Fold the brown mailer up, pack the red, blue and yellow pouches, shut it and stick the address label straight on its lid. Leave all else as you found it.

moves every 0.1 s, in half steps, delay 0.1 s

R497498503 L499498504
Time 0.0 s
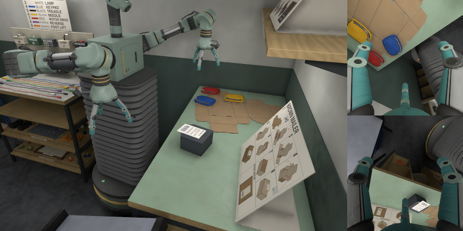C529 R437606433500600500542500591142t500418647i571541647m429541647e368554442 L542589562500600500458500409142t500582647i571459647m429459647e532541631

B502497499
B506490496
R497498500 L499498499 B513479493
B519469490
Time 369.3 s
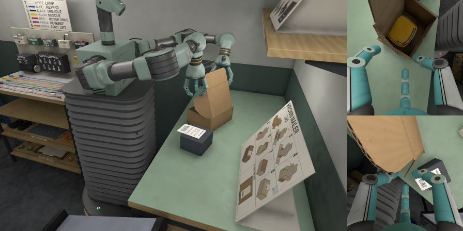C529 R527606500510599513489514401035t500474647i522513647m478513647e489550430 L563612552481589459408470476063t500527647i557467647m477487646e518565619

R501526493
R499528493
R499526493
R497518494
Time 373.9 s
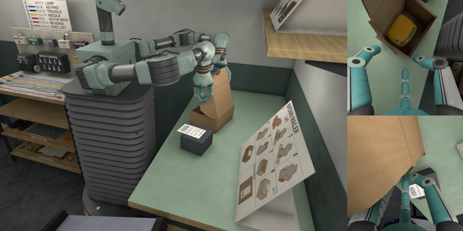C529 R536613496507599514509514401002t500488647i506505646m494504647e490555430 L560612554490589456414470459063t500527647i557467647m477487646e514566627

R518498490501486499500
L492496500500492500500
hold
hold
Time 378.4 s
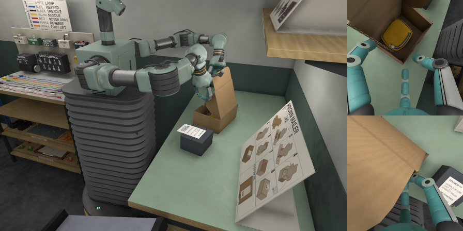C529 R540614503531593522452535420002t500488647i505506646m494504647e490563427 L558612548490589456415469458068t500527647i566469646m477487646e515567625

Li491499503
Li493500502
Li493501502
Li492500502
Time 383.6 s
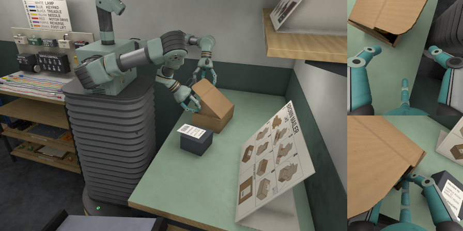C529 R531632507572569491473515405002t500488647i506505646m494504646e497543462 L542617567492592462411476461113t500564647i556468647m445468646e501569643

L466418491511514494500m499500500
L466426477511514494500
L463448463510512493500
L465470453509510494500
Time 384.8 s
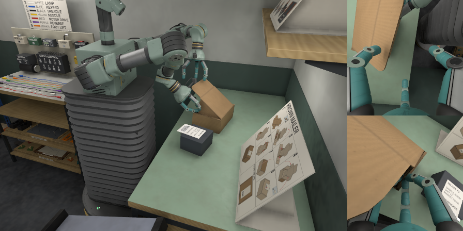C529 R531632507572569491473516405002t500488647i506505646m494504646e497543462 L529604550494596474405486472113t500564647i556468647m444468646e509558631

hold
L493504499
L489512500
L486518503
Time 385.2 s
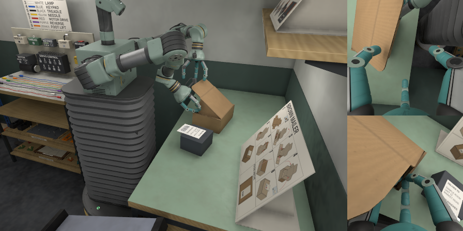C529 R531632507572569491473515405002t500488647i506505646m494504646e497543462 L528605550494596474405486472113t500564647i556468647m444468646e509558631

L486518506
L489512503
hold
L496500499500498500500
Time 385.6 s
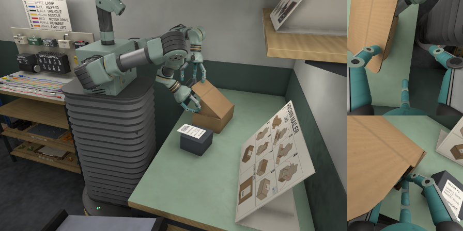C529 R531632507572569491473515405002t500488647i506505646m494504646e497543462 L526608551494596474405486472114t500564647i557467646m444468646e509560633

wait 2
R496496499t500506497i495496497m506496497
Rt500502499i498499499m502499499
R494496497t500499500i501500500m499500500 Li499501501
R494496497t500498500i502501500m498501500
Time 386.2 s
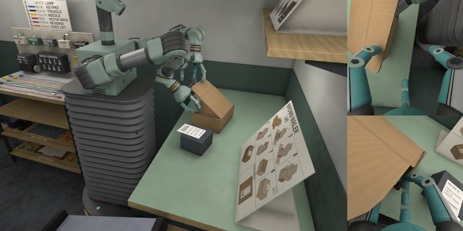C529 R531632507572569491473515405003t500487648i506505646m494504647e497543462 L526608551494596473405486471114t500564647i557467646m444468646e509561633

R494496497t500497500i503502500m497502500
R494494497t500496500i504502500m496503500
R492492500t500490499i510505500m489506500 Li498500500
R486490503t500493499
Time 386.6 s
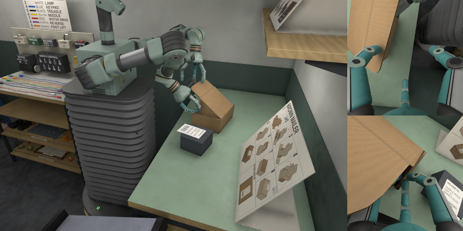C529 R530631507572569491473516405015t500481648i512508646m489507647e497543462 L526608551494596473405486471114t500565647i557468647m444468646e509561633

R476486507t500496499i507503500
R467482507501500501500
R459480493504500507500t500501500
R456482473508500514500 Li499500500
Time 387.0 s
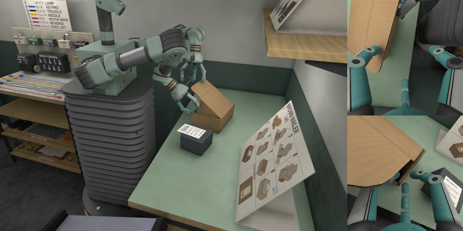C529 R525629508571569492473516405027t500477647i518511646m481511647e496541463 L526608551494596473405486471113t500565647i556468647m444468646e509561633

R454488450513500521500i501500500
R456492442515500524500
R468494456513500518500
R483496477
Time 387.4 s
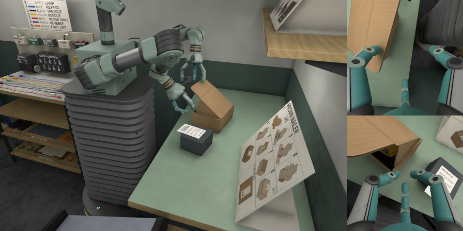C529 R518628500562578497471520406027t500478647i519511646m481511647e492540446 L526608551494596474405486471113t500565647i556467647m444468646e509561633

hold
hold
R497498500
hold
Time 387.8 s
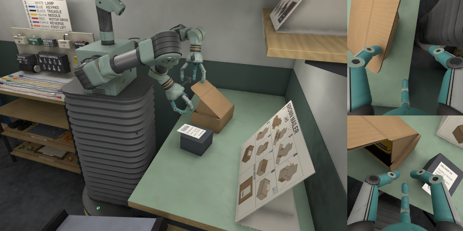C529 R518628500561579498471520407027t500478647i519511646m481511647e492540445 L526608551494596473405486471113t500565647i556468647m444468646e509561633

hold
R530484473494496506500t500496500i503502500m496502500 L493508501
R562470452487492513500t500487500i511506500m489506500e465472448 L489520506500502500500
R591458435483490517500t500480500i518510500m482510500e455464440 L486528508
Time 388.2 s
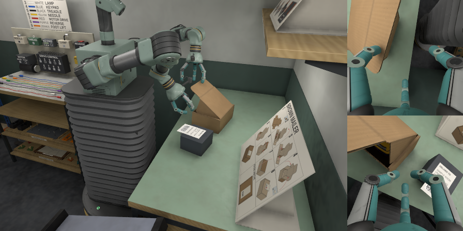C529 R520627498560580497472518406032t500476647i520512646m479512647e491540444 L526609552494596473405486471113t500565647i556468647m444468646e509561633

R599458438483488517500t500476500i522513500m478513500e465470459 L484530507
R605468455483488517500t500482500i517510500e486486489 L484532507
R610480475484490515500e510500518 L484532510i500499500
R612494496484490515500e530514547 L486534508500502500500
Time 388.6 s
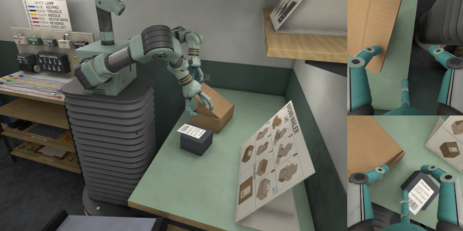C529 R540621488550586491477504403084t500449647i543525647m457525647e486534437 L524615553494596473405486472113t500565647i556468647m444468646e507565636

R610504512486490514500m498501500 L486534508
R609510522486490514500 L489534506
R609512524487492513500 L489534506
R603512530486492511500 L489534503
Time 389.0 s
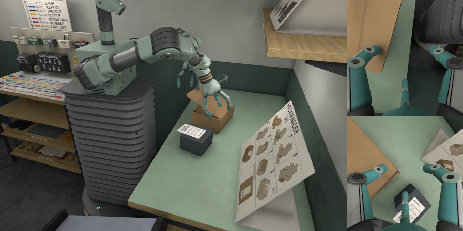C529 R557622490544589487482495402087t500448647i545526647m455526647e491537445 L522621555494596473405486473113t500565647i556468646m444468646e506567637

R595516536487492510500 L489532503
R578520544490492510500 L490532501
R561522550491492508500 L492532503
R551524554493494507500 L493532501
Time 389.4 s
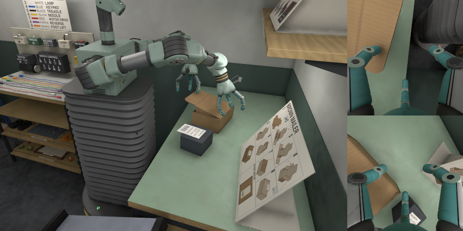C529 R573626496537591483487486402087t500448647i545526647m455526647e498547461 L521627555494596473405486473114t500565647i556467646m444468646e506570638

R545524557493494507500 L493532501
R541528555494494506500e517592602 L494530500
R534530551494494506500e508600602 L496530499
R521536535497496506500e501594583 L497530500
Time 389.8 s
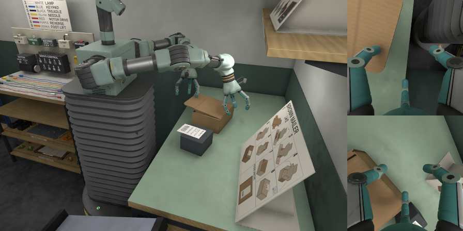C529 R582631507533592480492482402087t500448647i545526647m455526647e503563482 L520633556494596473405486473114t500565647i556467646m444468646e505574639

R508536520 L496528499
R500526506 L496520499
hold
hold
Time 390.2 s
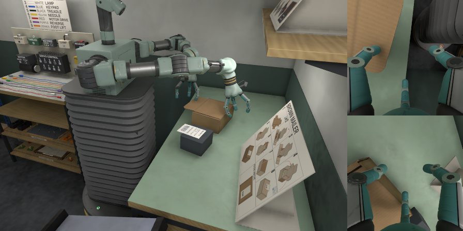C529 R583636510532593480493481402087t500448647i545526647m455526647e503570489 L520637556494596473405486473114t500565647i556467646m444468646e505576639

hold
hold
Li499501501
R492496497
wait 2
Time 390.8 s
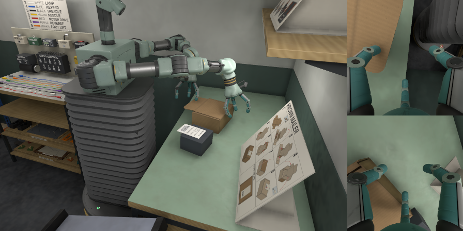C529 R583637510532593480493481402087t500448647i545526647m455526647e503571489 L520637556494596473405486473114t500565647i557467647m444468646e505576639

hold
R489496500 L500506497i499501500
R486496503 L501512496
R484496504 L503518494i499501500
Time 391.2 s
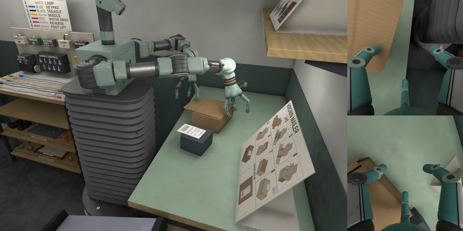C529 R583637510532593480493481402087t500448647i545526647m455526647e503569487 L520638556494596473405486473113t500565647i556467647m444468646e505576639

R486498503 L504520493
L506520492
L510518490i501500500
L513512487
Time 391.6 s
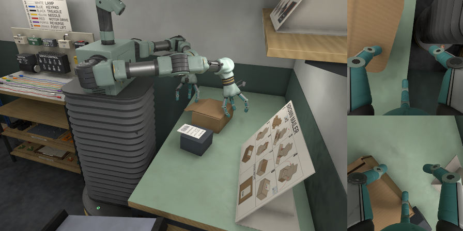C529 R581636511532592480493481402087t500448647i545526647m456526647e503569487 L521641555494596473405486473112t500565647i555469647m444468646e506578638

L514506486i502499500
L514496486i503497500
L514490486i505496500
Rm498499499 L516484487i507494500
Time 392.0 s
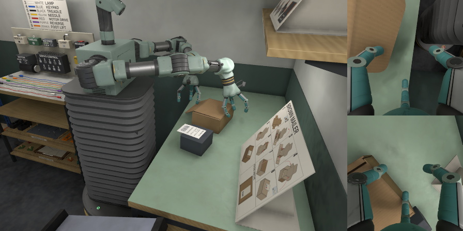C529 R581636511532593480493481402087t500449647i545526647m456527647e503569486 L523642554494596473405486473110t500565647i552472647m444468646e507578637

Rm497499499 L514482489
L511480492i508493499
Rt500499499 L509480492i508492499
hold
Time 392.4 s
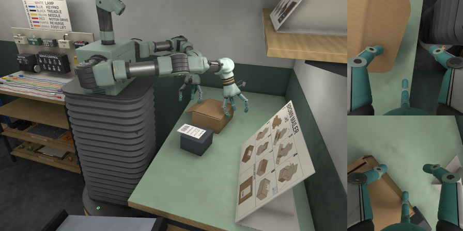C529 R581636511532593480493481402087t500449647i545526647m457526646e503569486 L525639552494596473405486473112t500565647i555470647m444468646e509576635

Rm496499500 L503492494i506493498
hold
Li502496499
Rm496499501
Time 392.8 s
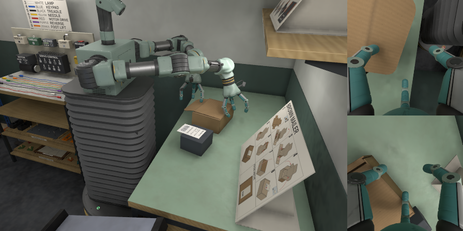C529 R581637511532593480493481402087t500448646i545526647m456526646e503569486 L526638552494596473405486473116t500564647i560465646m444468646e509576634

Rt500499501 L499496499i499499500
L496490499503498500500i498500500
Rm496498500 L494486500504498499500
L484490504i497501501
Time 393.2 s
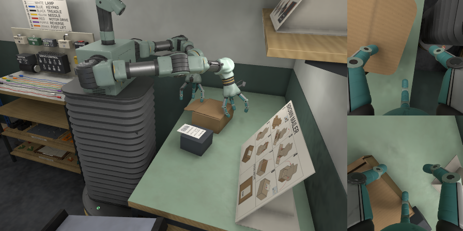C529 R581636511532593480493481402088t500448647i545526647m455526647e503568487 L526637552494596473405486473117t500565647i560464646m444468646e509576634

Rt500501500 L476498510i497503501
L470506515
Rm499500500 L469512517
Rm500500499 L470518515i498502500
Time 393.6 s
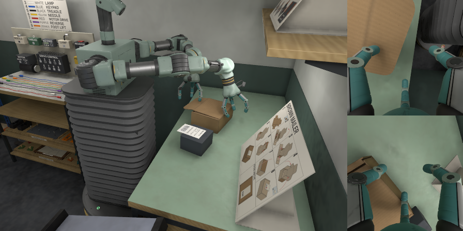C529 R581637511532593480493481402089t500448647i545526647m453525647e503568487 L523637553495597475405487472115t500565647i558466646m444468646e508575636

L472522514
Rm501500500 L476524513i497502501
L480526508
L492528503
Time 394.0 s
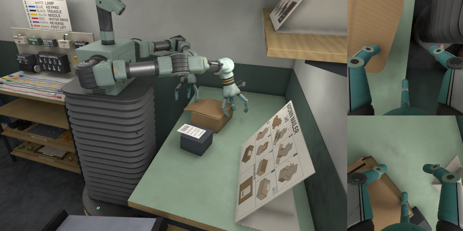C529 R581637511532593480493481402088t500448647i545526647m454525646e503568486 L519640556495597475405487472114t500565647i558467646m444468646e506577639

Rm501500500 L500530497
L507528493
Rm501500500 L511528489i496501501
Rm501500500 L516524487
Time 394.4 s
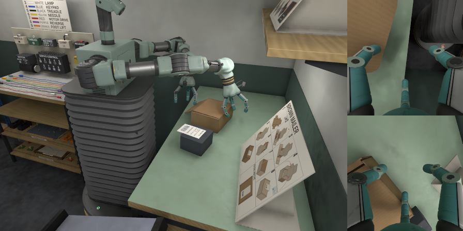C529 R581636511532593480493481402088t500448647i545526647m455526647e503569487 L519645556495596474405488472114t500565647i557468647m444468646e505580639

L516520487i498499500
L513512490i500497500
Li501495500
Li503494500
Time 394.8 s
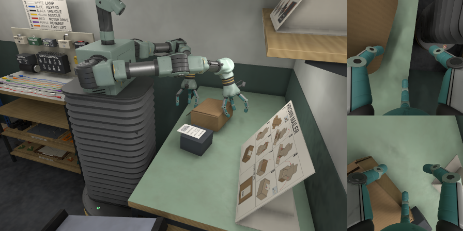C529 R581637511532593480493481402087t500448647i545526647m455526647e503569487 L521648555495596474405487472110t500565647i552472647m444468646e507582637

L500502497i504493500
Li505492499
Rt500500499 Li505492499
Li505492499
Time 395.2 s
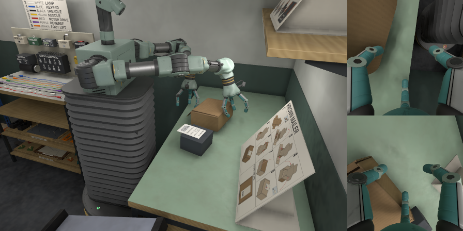C529 R581637511532593480493481402087t500448647i545526647m455526647e503569487 L521649554495596474405487472111t500565647i553471647m444468646e507582637

Li506492499
Rt500499500 Li506492499
Rt500498500 L507496496503502500500i506491499
L511492492i507491499
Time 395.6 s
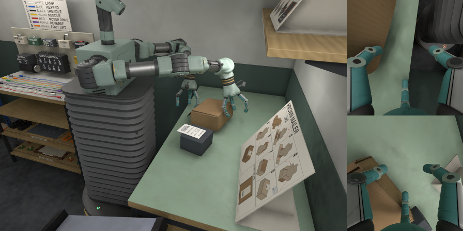C529 R581637511532593480493481402087t500449646i545526647m455526647e503569487 L521649554494597474405487472111t500564647i554470647m444468646e507582637

Rm499500500 L517490489500504500500
Rt500498501 L518488487500504500500i508491498
L517486489i509492498
L516482487
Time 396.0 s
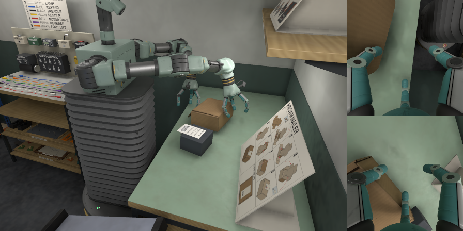C529 R582637511532593480493481402087t500449646i545526647m456526647e503569487 L523648554493597475404487475111t500564647i553468647m444468646e508581635

L514480489i511492497
L513478490i512491497
L511482492i513491497
Rm498499500 Li514491496
